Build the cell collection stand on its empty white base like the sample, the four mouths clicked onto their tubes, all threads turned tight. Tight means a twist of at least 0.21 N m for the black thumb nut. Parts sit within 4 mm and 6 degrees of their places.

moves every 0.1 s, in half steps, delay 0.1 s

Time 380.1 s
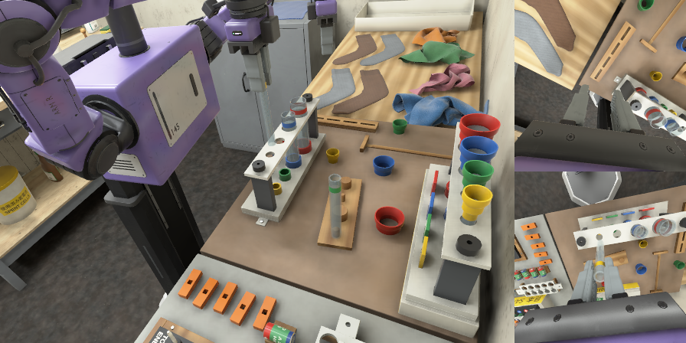C539 R492570401500600500545500589017e432512343 L536588480500600500489500401037e494558548

R496534501e506506493
R498524499
hold
hold
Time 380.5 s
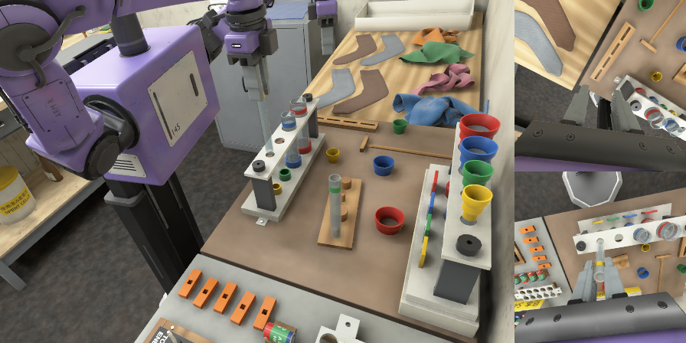C539 R491575402500600500545500589017e432512342 L537588480500600500489500401037e494558548

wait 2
R500502500
R501504498499500502500
R501508498
R501510498
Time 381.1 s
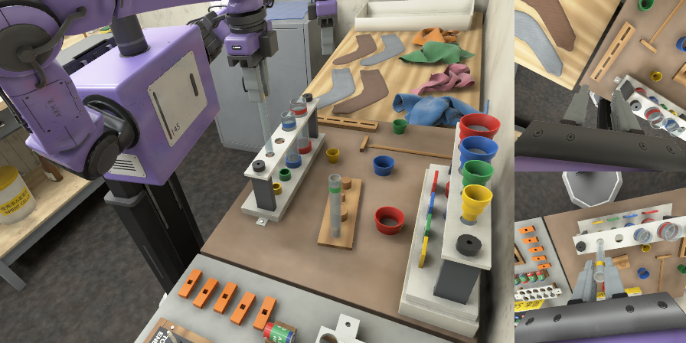C539 R491576402499600500545500589017e433512342 L536588480500600500489500401037e494558548

R500510500
R500510500
R500510500
R500510500
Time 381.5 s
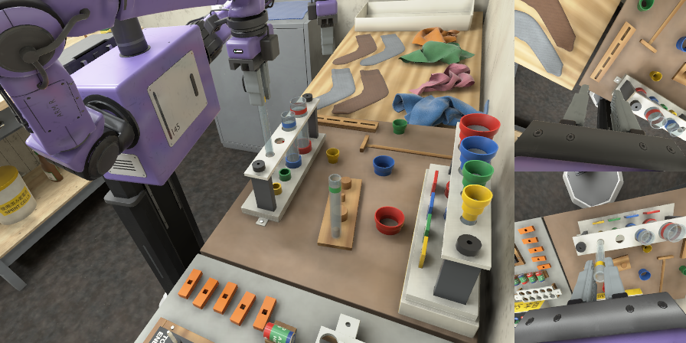C539 R491578401499600500545501589017e433513342 L536588480500600500489500401037e494558548

R500508500
hold
hold
hold
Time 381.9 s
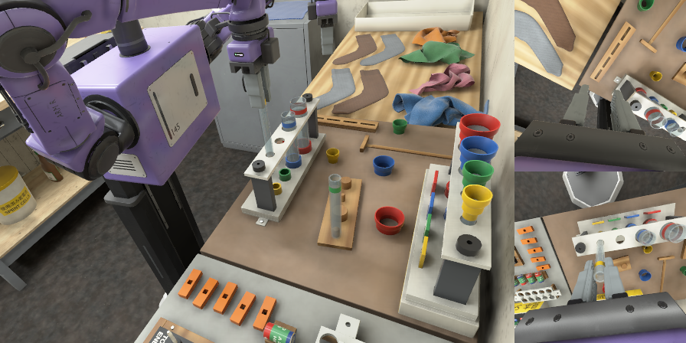C539 R491579402499600500545501589017e434513342 L536588480500600500489500401037e494558548

R500528500
R500556500e519512493
R500586500e529518491
R500598500e534522490
R500592500e533520494
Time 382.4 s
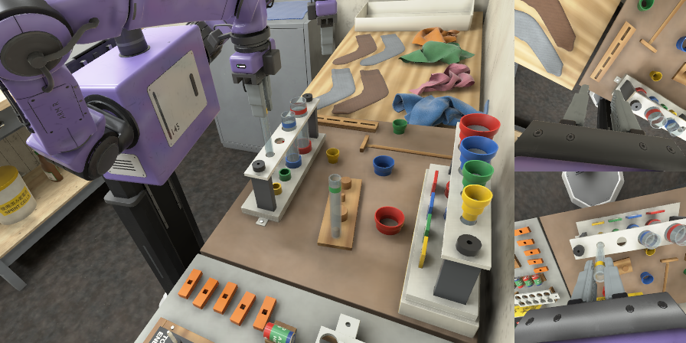C539 R491586402499600500545501589017e436514341 L536588480500600500489500401037e494558548

R498578499
R498560499
R498548499
R500540500
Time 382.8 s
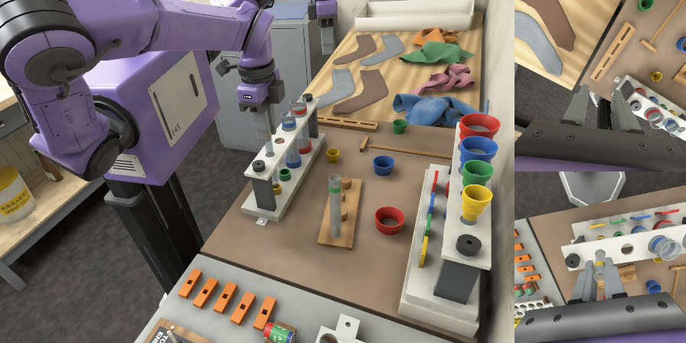C539 R491600401499600500545501589017e441517340 L537588480500600500489500401037e494558548

R500536500
R500534500
R500530500
R500522500
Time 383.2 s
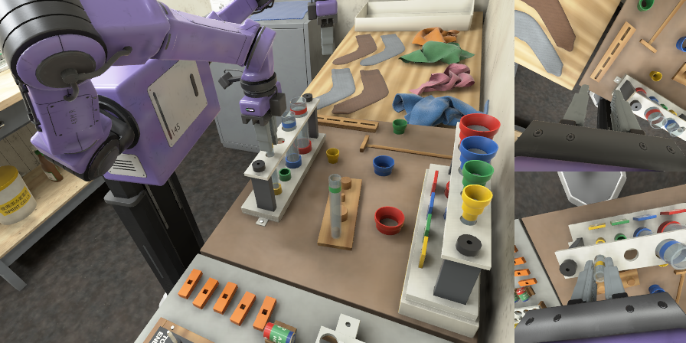C539 R491606402499600500545501589017e443518341 L537588480500600500489500401037e494558548

Re507506496
hold
hold
hold
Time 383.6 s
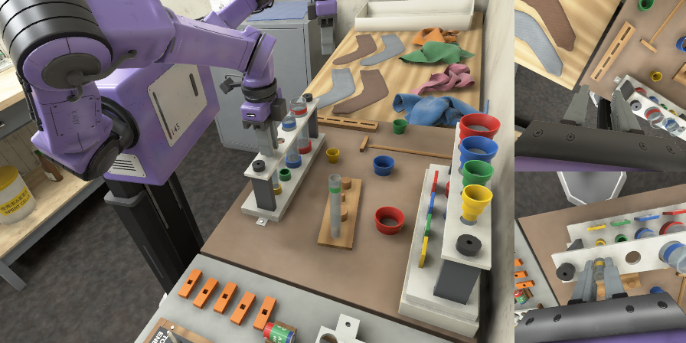C539 R491608402499600500545501589017e445519341 L536588480500600500489500401037e494558548

R500500500
hold
R500500500
hold
R500500500500500500510
hold
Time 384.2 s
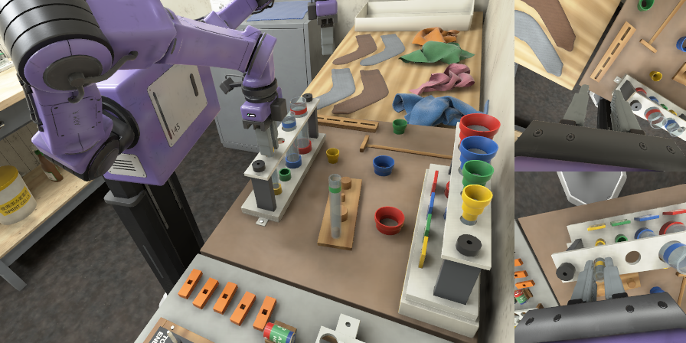C539 R491608402499600500545501589017e445519341 L536588480500600500489500401037e494558548

hold
hold
R500498500
R500476500
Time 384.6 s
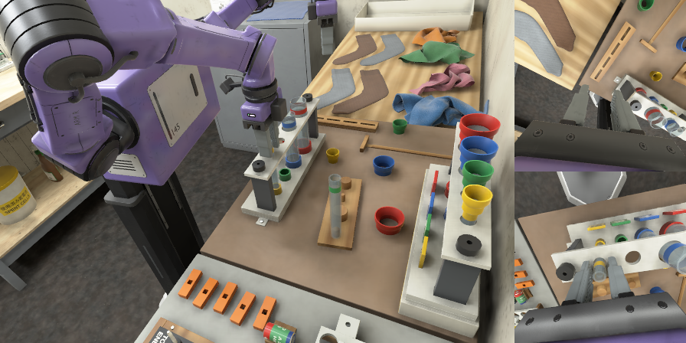C539 R491608402499600500545501589027e445519341 L536588480500600500489500401037e494558548

R501446498
R510428486
R522426471e472494482
R547442442e483510471
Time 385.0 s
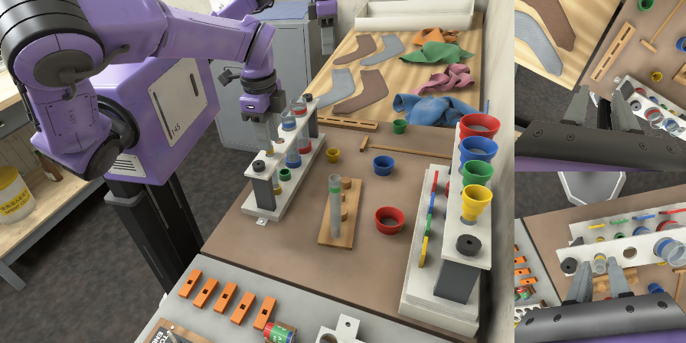C539 R491602401499600500545501589027e442517341 L537588480500600500489500401037e494558548

R568460415500502500509e493522463
R584474394e502528463
R591478386e509530467
R591482386e514530473
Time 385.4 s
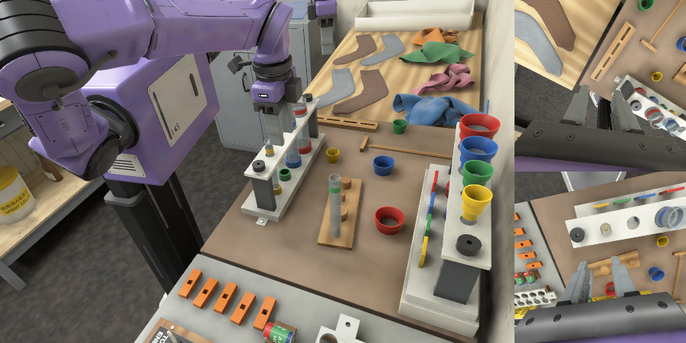C539 R501594390499600500546500589036e440520335 L536588480500600500489500401037e494558548

R588482387e518530478
R576496402e521528483
R563512420499500498500e522526487
R541530447e520524489
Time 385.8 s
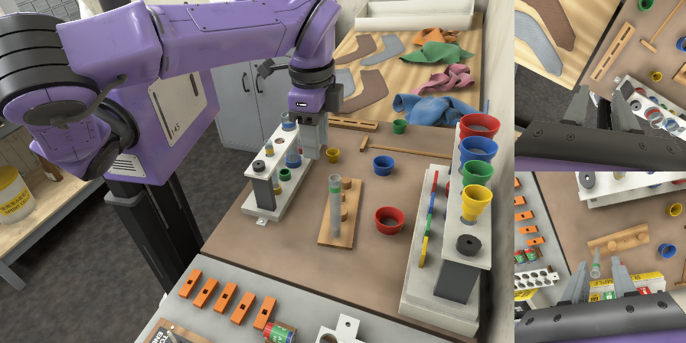C539 R515591372499600501546500589036e443525331 L536588480500600500489500401037e494558548

R524538473e515520492
R509534490e510514494
Re505508497
hold
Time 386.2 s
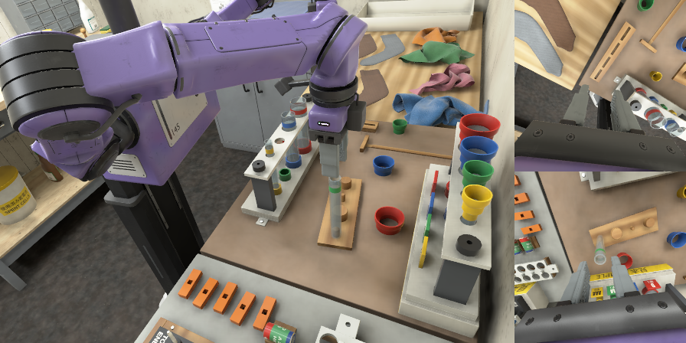C539 R520596365500600500546500589036e445528330 L537588480500600501489500401037e494558548

hold
hold
R498528499
R498554499
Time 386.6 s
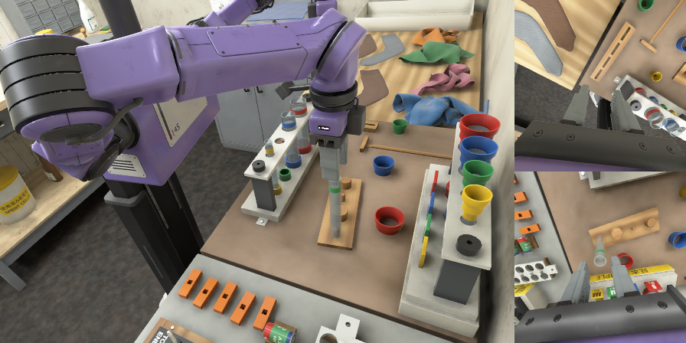C539 R520597365500600500546500589036e445529330 L536588480500600501489500401037e494558548

R498568499
R500562500
R500540500e510516492
hold
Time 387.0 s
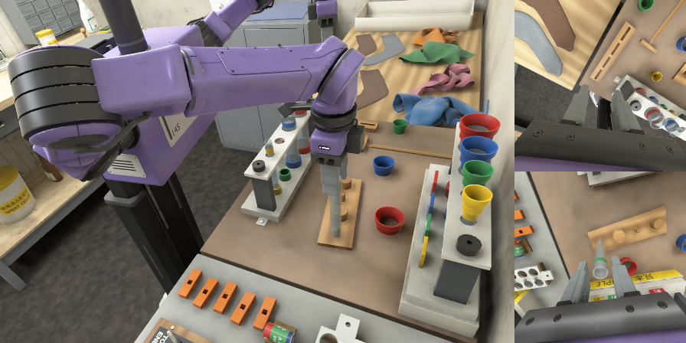C539 R520607365500600500546500589036e447531329 L537588480500600501489500401037e494558548

hold
R500502500498500499480
R500500500
hold
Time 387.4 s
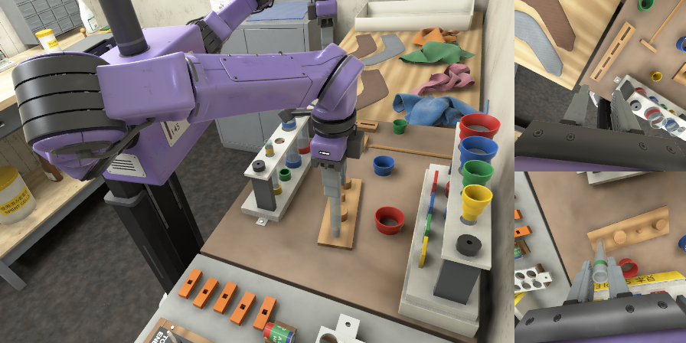C539 R520609365500600500546500589021e448532328 L536588480500600500489500401037e494558548

R500500500500500500500
hold
R500500500500500500494
hold
R500500500
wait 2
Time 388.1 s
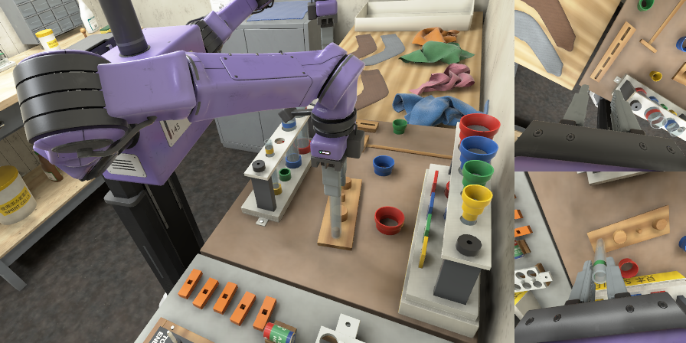C539 R520609365500600499546501589021e448532328 L536588480500600500489500401037e494558548

R501482498
R500462500
R500440500
R497430505e485478508
R487422524e482472514
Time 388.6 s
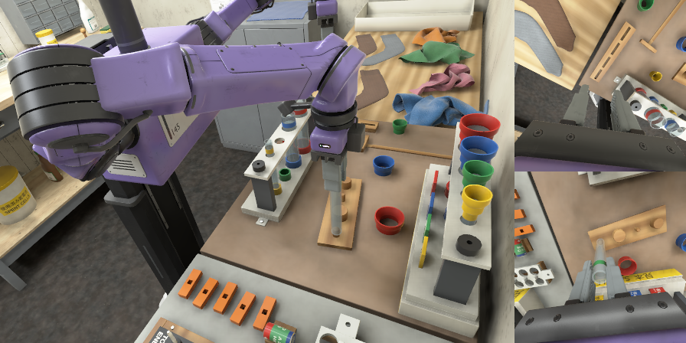C539 R520604365500600499546500589021e447530329 L537588480500600501489500401037e494558548

R477422548e482466522
R463424577e483458533
R453430597
R448434608
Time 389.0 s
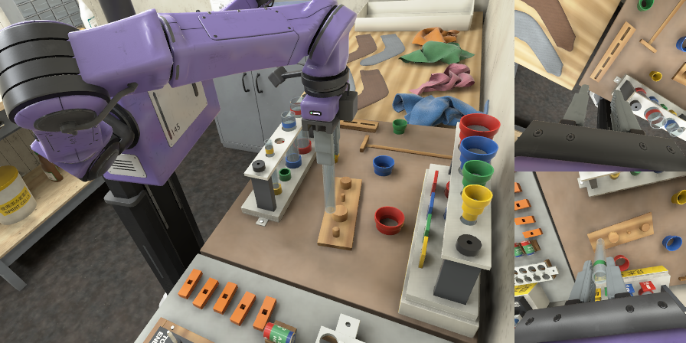C539 R517592371500600499546500589021e444525332 L537588480500600501489501401037e494558548

R445436612
R447436612
R445438612e487460557
R448438610e489464557
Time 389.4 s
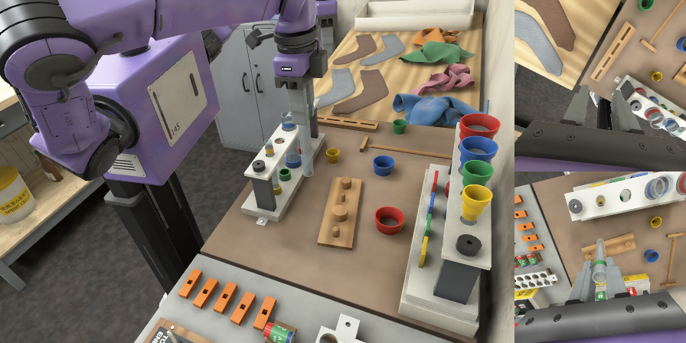C539 R509581389500600499546501589021e441517341 L536588480500600501489501401037e494558548

R448442608e489468557
R454452595e489472555
R462470579e492478545
R473496553500500500500e499488529
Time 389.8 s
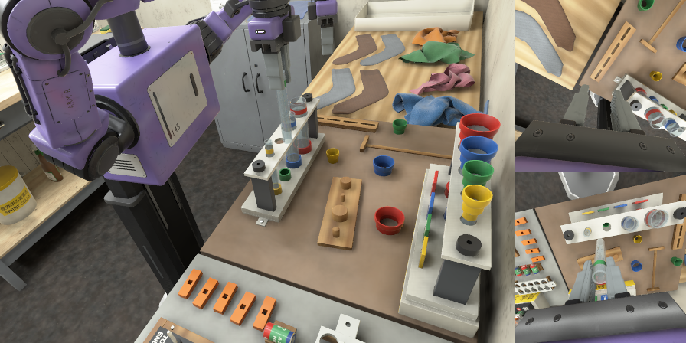C539 R501571406500600499546501589021e439511350 L536588480500600501489501401037e494558548

R485520531
R493534512
R497534503
R500524500
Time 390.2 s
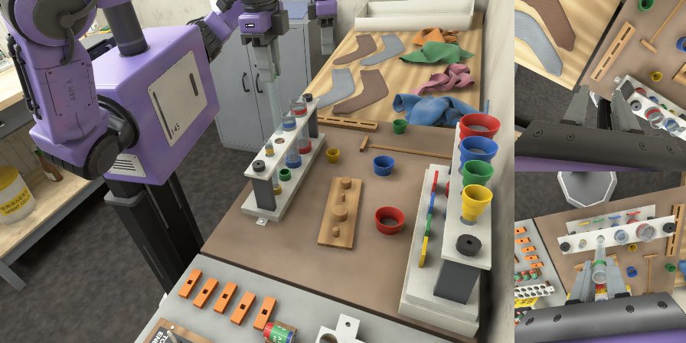C539 R497572414500600499546501589021e439510354 L536588480500600500489500401037e494558548

R500512500
hold
hold
hold
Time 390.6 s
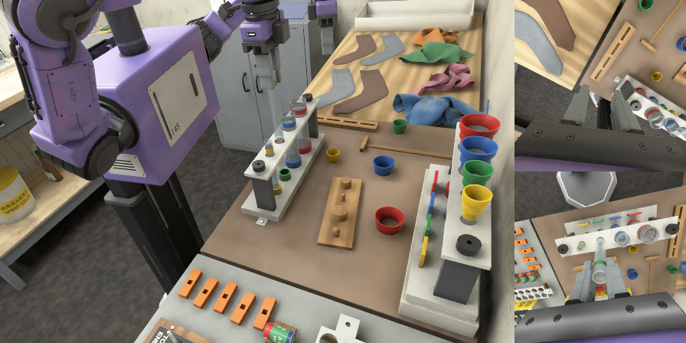C539 R497575414500600499546501589021e440510354 L536588480500600500489500401037e494558548

hold
R498504499
R498506499502500501500
R498508499
R501510498
R501510498
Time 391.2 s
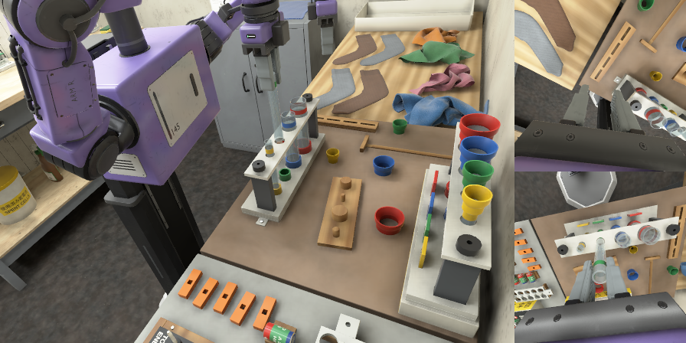C539 R497576414500600499546501589021e440510353 L536588480500600500489500401037e494558548

R500510500
R500510500
R500510500
hold
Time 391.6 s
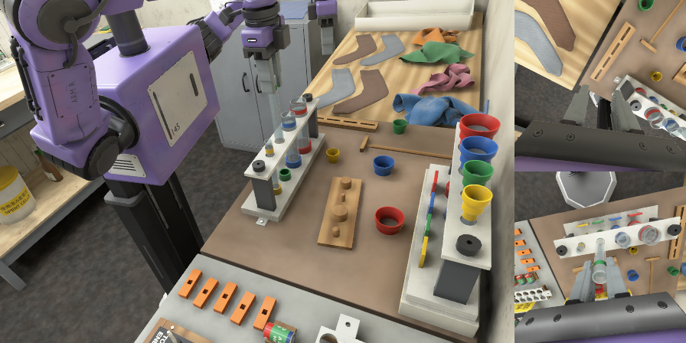C539 R497578414500600500546500589021e440511353 L536588480500600500489500401037e494558548

hold
hold
hold
R498528499
R500556500e518512494
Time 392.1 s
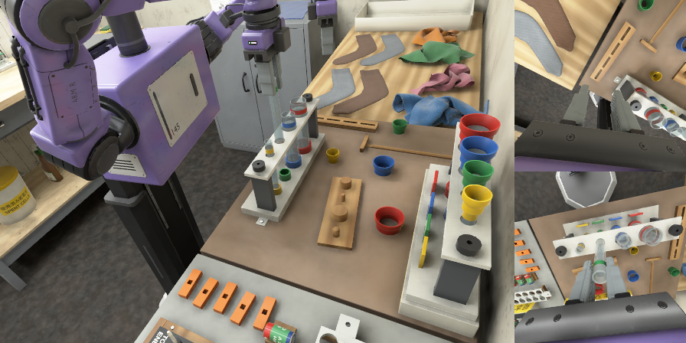C539 R497579413500600500546500589021e440511353 L536588480500600500489500401037e494558548

R500586500e528518495
R500598500e534520497
R500592500e531518500
R498578499e529516501
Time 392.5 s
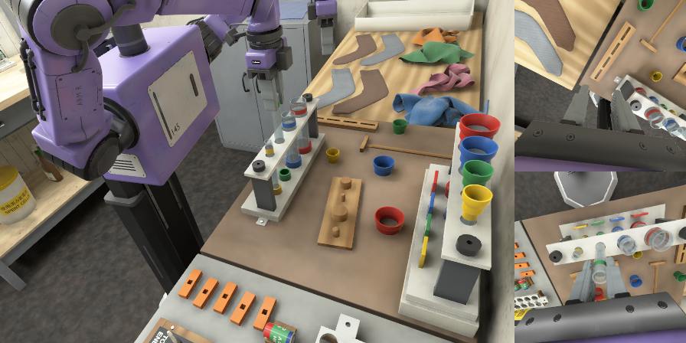C539 R497590413500600499546501589021e444513353 L536588480500600500489500401037e494558548

R498560499
R498546499
R500540500
R500536500
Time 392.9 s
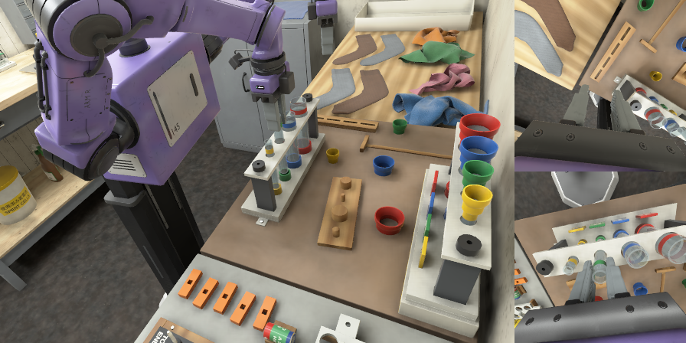C539 R497601413500600499546501589021e448515353 L536588480500600500489500401037e494558548

R500534500
R499530502
R500522500
hold
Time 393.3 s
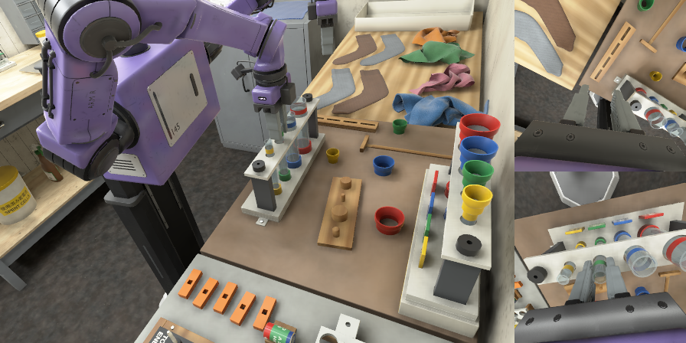C539 R497607414500600500546500589021e450516354 L537588480500600500489500401037e494558548

hold
hold
R500502500500500500510
hold
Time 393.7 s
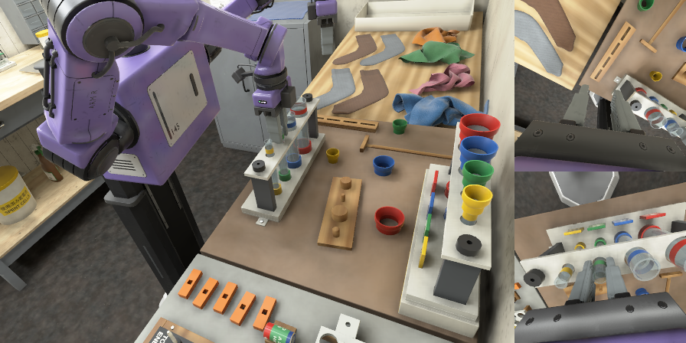C539 R497609414500600500546500589021e451516354 L536588480500600500489500401037e494558548

hold
hold
R498494499
R500468500e490496491
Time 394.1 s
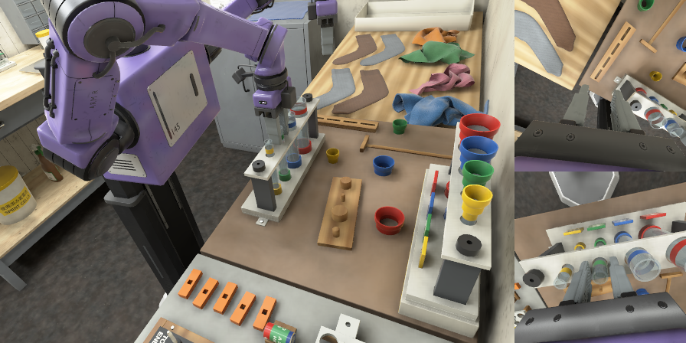C539 R497609414500600500546500589031e451517354 L536588480500600500489500401037e494558548

R503440497e479490486
R519428484e478492482
R536438466e487500480
R564472445e507516475
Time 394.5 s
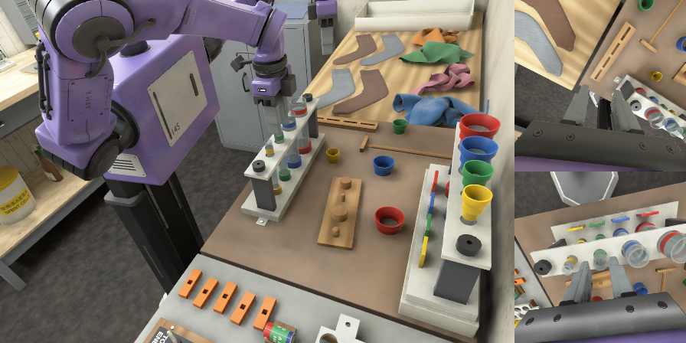C539 R498600412500600500546500589031e449515353 L536588480500600500489500401037e494558548

R586508426e526532472
R599540415e541546472
R603556410500500500540e548554474
R601564409500500500540e550558476
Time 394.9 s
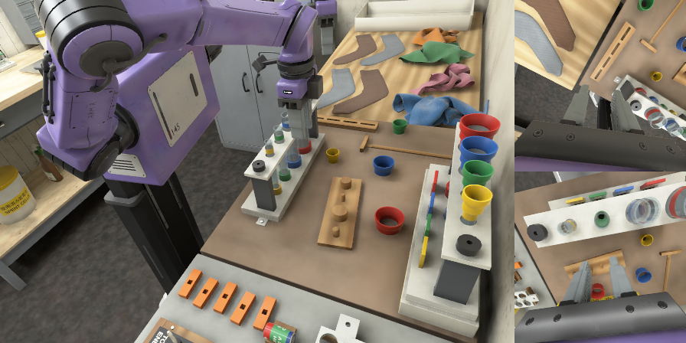C539 R512601401499600500546500589031e451519348 L537588480500600500489500401037e494558548

R600566411500500500540e551562480
R600568413e552566485
R602568411e551570489
R602568411499500498500e552574493
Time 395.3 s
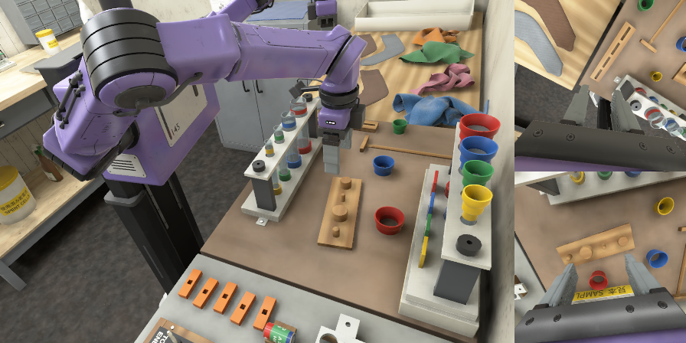C539 R528611387499600501546500589076e460529345 L536588480500600500489500401037e494558548

R600568413e550578499
R587572424
R570574438
R546570460
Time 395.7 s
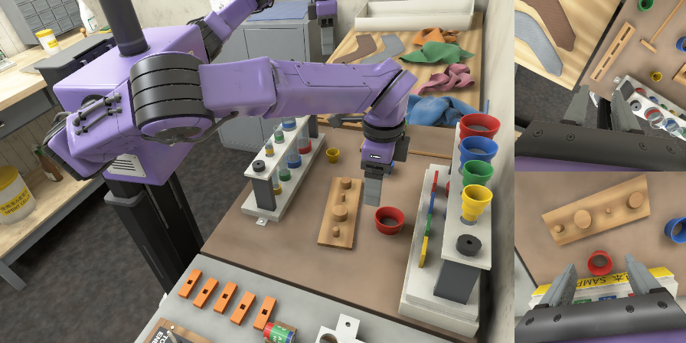C539 R544623373499600500546500589076e468542344 L537588480500600501489500401037e494558548

R526560480
R510540494
hold
hold
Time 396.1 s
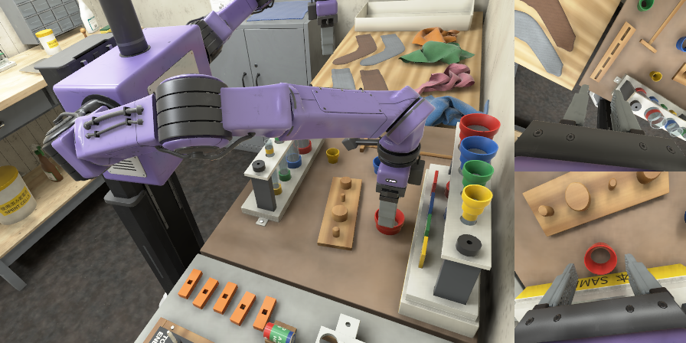C539 R548632369499600500546500589076e472550346 L537588480500600500489500401037e494558548

hold
hold
R502524499
R502546499
R501558498
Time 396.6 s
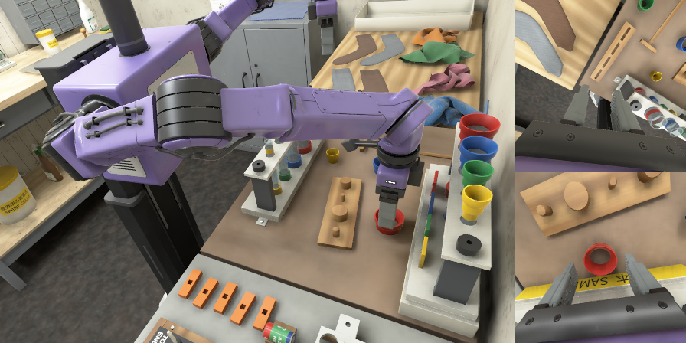C539 R548633369500600500546500589076e473550346 L536588480500600500489500401037e494558548

R502550501e509532498
R500532500e505522497
R499516502
hold
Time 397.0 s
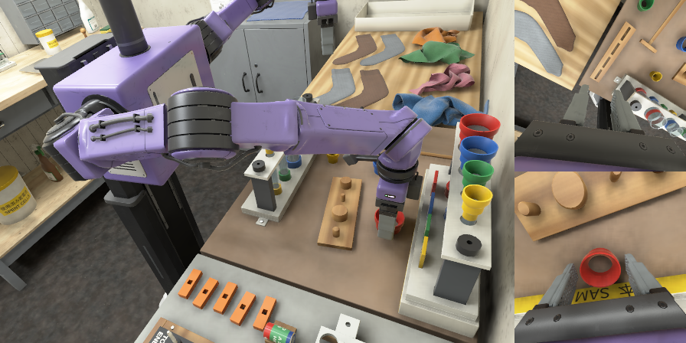C539 R549641369500600500546500589076e474555346 L537588480500600500489500401037e494558548

R498502499500500500466
R500500500
R500500500
hold
